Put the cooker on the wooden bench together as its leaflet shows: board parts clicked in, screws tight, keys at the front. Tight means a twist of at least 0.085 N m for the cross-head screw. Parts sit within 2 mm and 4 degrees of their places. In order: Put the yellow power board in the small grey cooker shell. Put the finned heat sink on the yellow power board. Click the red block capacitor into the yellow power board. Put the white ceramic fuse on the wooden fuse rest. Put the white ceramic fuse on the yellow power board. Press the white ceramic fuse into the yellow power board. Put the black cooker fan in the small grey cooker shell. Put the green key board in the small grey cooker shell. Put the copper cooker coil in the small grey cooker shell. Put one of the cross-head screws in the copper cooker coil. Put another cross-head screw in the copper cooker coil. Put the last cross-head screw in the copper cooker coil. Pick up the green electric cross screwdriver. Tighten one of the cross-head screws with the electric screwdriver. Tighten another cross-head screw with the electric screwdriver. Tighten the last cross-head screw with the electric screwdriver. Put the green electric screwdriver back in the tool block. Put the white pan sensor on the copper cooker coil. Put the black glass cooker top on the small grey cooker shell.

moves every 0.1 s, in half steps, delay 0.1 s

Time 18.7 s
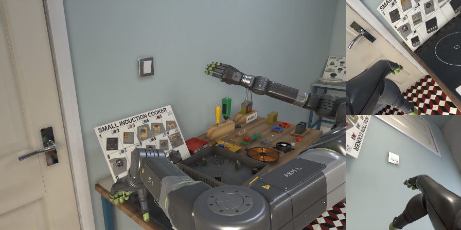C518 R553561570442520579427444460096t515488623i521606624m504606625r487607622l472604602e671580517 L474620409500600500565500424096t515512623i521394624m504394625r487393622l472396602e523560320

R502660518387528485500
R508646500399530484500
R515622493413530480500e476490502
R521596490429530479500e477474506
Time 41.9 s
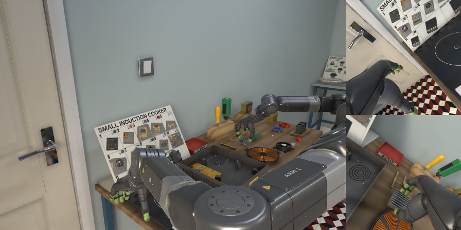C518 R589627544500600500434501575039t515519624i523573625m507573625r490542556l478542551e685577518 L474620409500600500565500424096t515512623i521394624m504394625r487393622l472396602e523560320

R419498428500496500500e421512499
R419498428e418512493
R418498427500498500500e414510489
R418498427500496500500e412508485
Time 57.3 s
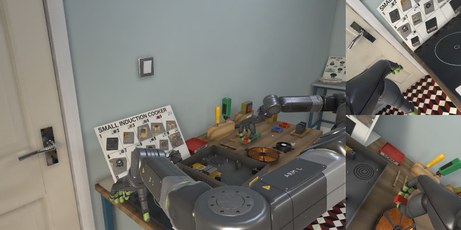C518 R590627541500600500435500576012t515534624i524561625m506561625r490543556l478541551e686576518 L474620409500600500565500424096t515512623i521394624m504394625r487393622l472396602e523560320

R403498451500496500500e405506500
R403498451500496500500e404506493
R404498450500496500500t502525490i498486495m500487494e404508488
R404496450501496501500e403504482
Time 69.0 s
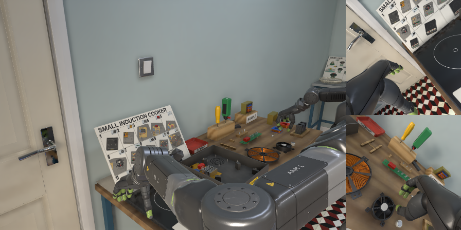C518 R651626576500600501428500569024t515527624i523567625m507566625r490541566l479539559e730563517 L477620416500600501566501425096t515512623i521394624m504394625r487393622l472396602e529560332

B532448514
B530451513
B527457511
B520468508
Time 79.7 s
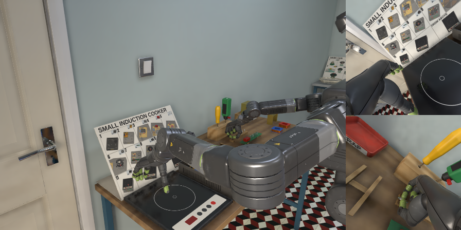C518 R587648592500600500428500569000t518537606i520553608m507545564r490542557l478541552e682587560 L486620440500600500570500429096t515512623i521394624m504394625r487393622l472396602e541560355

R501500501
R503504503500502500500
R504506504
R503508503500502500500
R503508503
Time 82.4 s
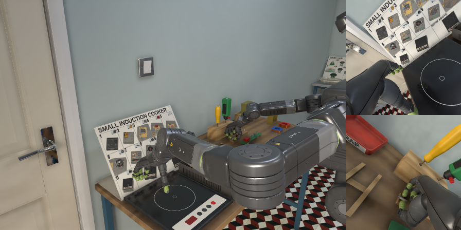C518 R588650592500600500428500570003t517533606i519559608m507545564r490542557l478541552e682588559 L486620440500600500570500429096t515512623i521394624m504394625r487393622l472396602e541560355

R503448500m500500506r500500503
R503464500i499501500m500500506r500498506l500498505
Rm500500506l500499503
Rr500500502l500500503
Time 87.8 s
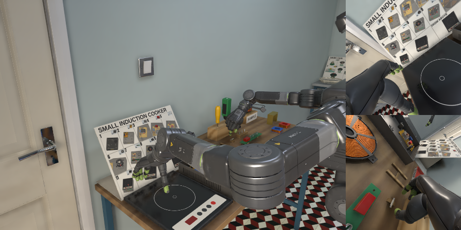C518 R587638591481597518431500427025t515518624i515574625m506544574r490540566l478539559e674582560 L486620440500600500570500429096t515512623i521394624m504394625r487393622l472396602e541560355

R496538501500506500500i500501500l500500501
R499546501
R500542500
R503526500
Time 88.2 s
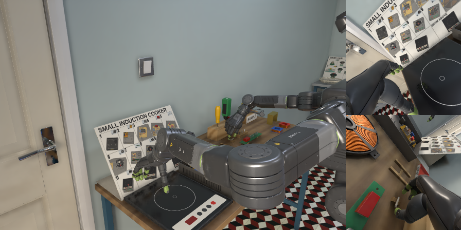C518 R586646591482597518429500429025t515519624i515575625m506544574r490540566l478539560e672585559 L486620440500600500570500429096t515512623i521394624m504394625r487393622l472396602e541560355

hold
R503498500
hold
hold
hold
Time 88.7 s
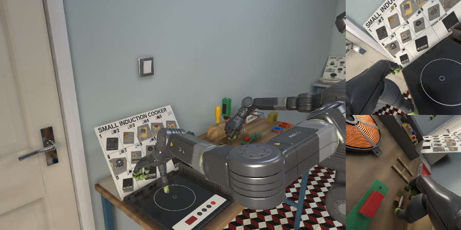C518 R586648591482597518429500429025t515519624i515575625m506544574r490540566l478539560e671587558 L486620440500600500570500429096t515512623i521394624m504394625r487393622l472396602e541560355

hold
R501498501t500502500i500498500
Rt500505500i500495500
hold
Rt500504500i500495500
Rt500503500i500495500m500500501
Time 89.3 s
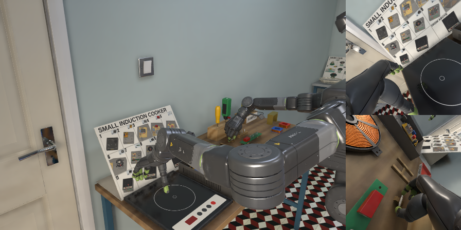C518 R586648591482597518429500429018t515523624i515570625m506544574r490540566l478539560e670587558 L486620440500600500570500429096t515512623i521394624m504394625r487393622l472396602e541560355

Rt500503500i500495500
Rt500504500i500495500
Rt500501500i500498500
Rt500505499i500494498m500500499r500500499l501500499
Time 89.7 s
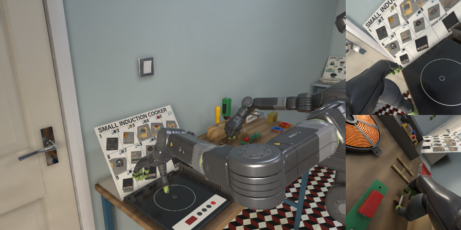C518 R586648591482597518429500429015t515525625i515567626m506543574r490540566l478539560e670587558 L486620440500600500570500429096t515512623i521394624m504394625r487393622l472396602e541560355

Rt500509498i501490497m500500497r500500497l501500497
Rt501511497i502489497
Rt501512497i502489497m500500497r500500497l501500497
Rm500500497r500500497l501500498
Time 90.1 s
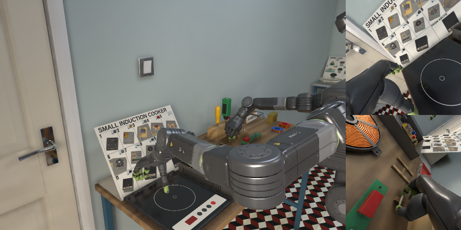C518 R586648591482597518429500429014t515526624i516566625m506544572r490540563l479539557e670587558 L486620440500600500570500429096t515512623i521394624m504394625r487393622l472396602e541560355

Rm500500497l501500498
Rm500500497r500500497l500500498
R503492500
R503472500m500500497r500501497l500500498
R501446499e516472512
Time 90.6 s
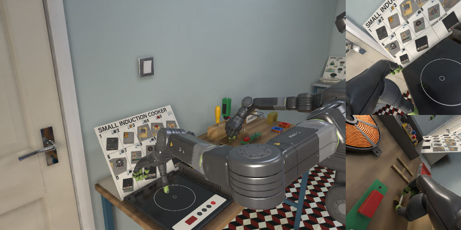C518 R586647591482597518429500429014t515526624i516566625m506544568r490540559l479540554e671586559 L486620440500600500570500429096t515512623i521394624m504394625r487393622l472396602e541560355

R500420492m500500497l500501498
R498406479
R493422449m500501498r499501499
R490454418
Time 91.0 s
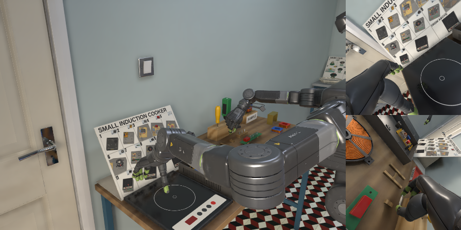C518 R586634589482597518429500429014t515526624i516566625m506544565r490541557l479540552e675580561 L486620440500600500570500429096t515512623i521394624m504394625r487393622l472396602e541560355

R485478397500500500500m500501498r500501499l500501499
R484490393e523496502
R478498390
R472500393r499502499
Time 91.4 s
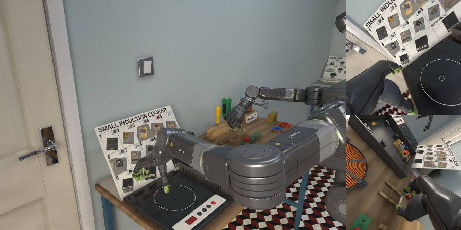C518 R583628571482597519429500429014t515526624i516566625m506545563r490542556l478541551e681579562 L486620440500600500570500429096t515512623i521394624m504394625r487393622l472396602e541560355

R457500400
R440498409
R425498422
R414498431e412498485
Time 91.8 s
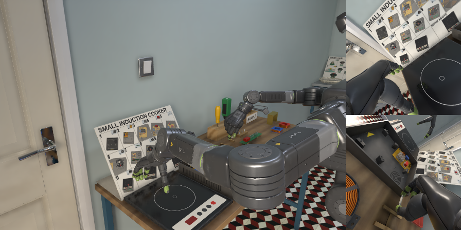C518 R572628548482597518429500429014t515526624i516566625m506545562r489543556l478542551e671580561 L486620440500600500570500429096t515512623i521394624m504394625r487393622l472396602e541560355

R410498438
R411496439
R413498438
R413498438
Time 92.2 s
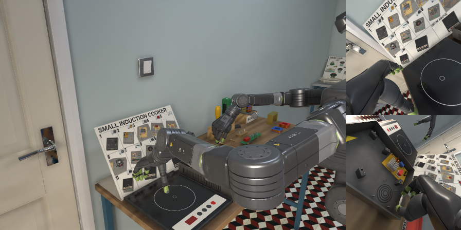C518 R556628536482597518429500429014t515526624i516566625m506545562r489543556l478542551e657580557 L486620440500600500570500429096t515512623i521394624m504394625r487393622l472396602e541560355

R411498437
R411496437e406488442
R410496438
R413500441
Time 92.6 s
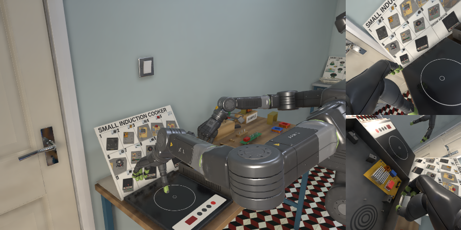C518 R538628523482597518429500429014t515526624i516566625m506545562r489543556l478542551e638580546 L486620440500600500570500429096t515512623i521394624m504394625r487393622l472396602e541560355

R428526448e422494428
R446548461e442502433
R471560481e465518450
R493556493
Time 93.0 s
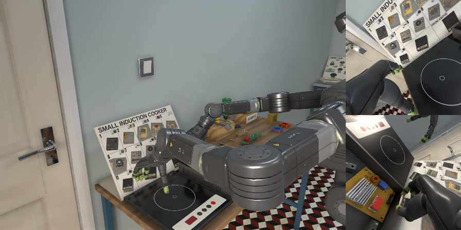C518 R522633512482597518429500429014t515526624i516566625m506545562r489543556l478542551e622578531 L486620440500600500570500429096t515512623i521394624m504394625r487393622l472396602e541560355

R504536501
R504512501
hold
hold
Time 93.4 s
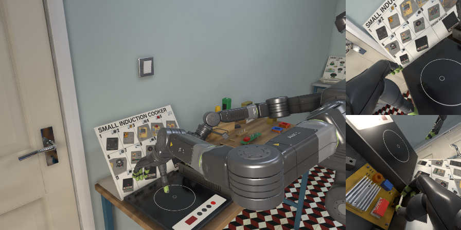C518 R521641511482597518429500429014t515526624i516566625m506545562r489543556l478542551e621582527 L486620440500600500570500429096t515512623i521394624m504394625r487393622l472396602e541560355

R503498500
R503502500499502499500
R503504503
R504506501497502500500
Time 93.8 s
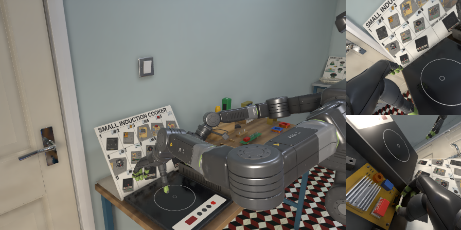C518 R521642511483597518429500430014t515526624i516566625m506545562r489543556l478542551e621582527 L486620440500600500570500429096t515512623i521394624m504394625r487393622l472396602e541560355

R503508503
R503508500500502500500
R503506500500502500500
R503506500
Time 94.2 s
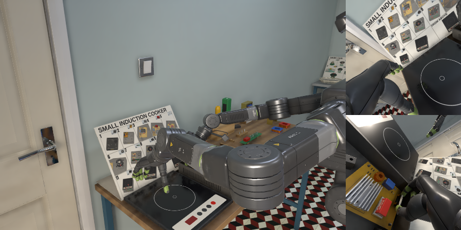C518 R521644511483597518428500431014t515526624i516566625m506545562r489543556l478542551e621583526 L486620440500600500570500429096t515512623i521394624m504394625r487393622l472396602e541560355

R503508500
R503498500
hold
Rt502512498i501490498
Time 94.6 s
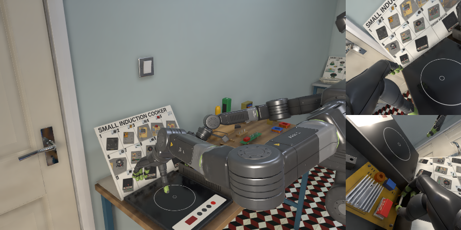C518 R521644511483597517428499431014t515525624i516565625m506545562r489543556l478542551e621584526 L486620440500600500570500429096t515512623i521394624m504394625r487393622l472396602e541560355

hold
hold
hold
R504498501t501510497
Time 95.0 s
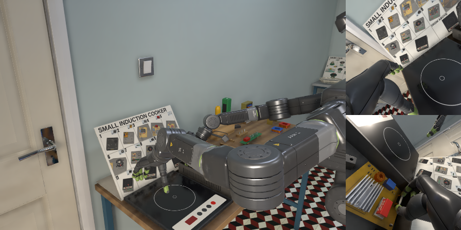C518 R521644511483597517428499431014t516526624i515566625m506545562r489543556l478542551e621584526 L486620440500600500570500429096t515512623i521394624m504394625r487393622l472396602e541560355

R506498503t500504499i500495499
Rt500499500i500501500
hold
R503498503t500498500i501501500
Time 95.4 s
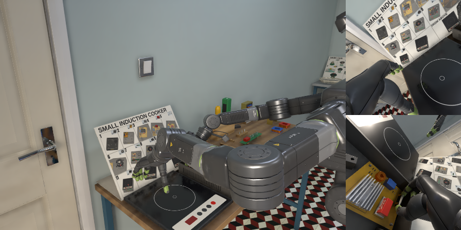C518 R521644511483597517428499431016t516525624i515568626m506545562r489543556l478542551e621584527 L486620440500600500570500429096t515512623i521394624m504394625r487393622l472396602e541560355

Rt500498500i500502500
Rt500498500
Rt500499500
hold
R503496500
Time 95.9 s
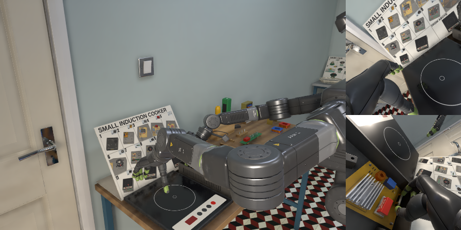C518 R521644512483597517428499431019t516523624i515570626m506545562r489543556l478542551e621584527 L486620440500600500570500429096t515512623i521394624m504394625r487393622l472396602e541560355

R503486500
R506476503
R513478510m500500501r500499501l500500501
R520488517m500499506r500498504
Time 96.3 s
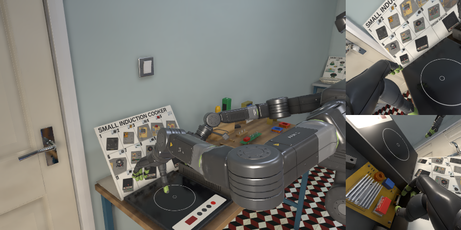C518 R522641512483597517428500431019t516523624i515570626m506545562r489543556l478542551e622583528 L486620440500600500570500429096t515512623i521394624m504394625r487393622l472396602e541560355

R522500518t499500500m500500507r500499503l501498505
R519504515m500500506r500498506l501499503
R511504508m500500506r500500504l501497504
Rm500499504r500500504l501498503
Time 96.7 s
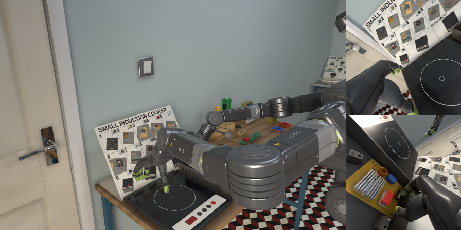C518 R525642516483597517428500431019t515523624i515570626m507544570r490541562l478540555e626584533 L486620440500600500570500429096t515512623i521394624m504394625r487393622l472396602e541560355

Rm500499504r500500502
Rr500500502l500500502
Rr500500502
R503502500r500500502
R503506500r500499501l500501501
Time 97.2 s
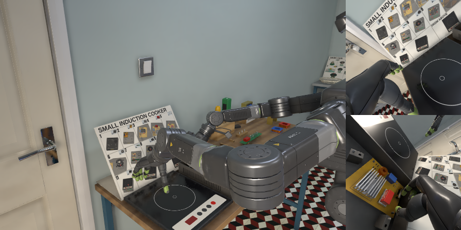C518 R525642516483597517428499431018t515523624i515570626m507543574r490541565l478538558e625584532 L486620440500600500570500429096t515512623i521394624m504394625r487393622l472396602e541560355

R503510500
R503510500
R504512499i501499499l501500500
R504512499
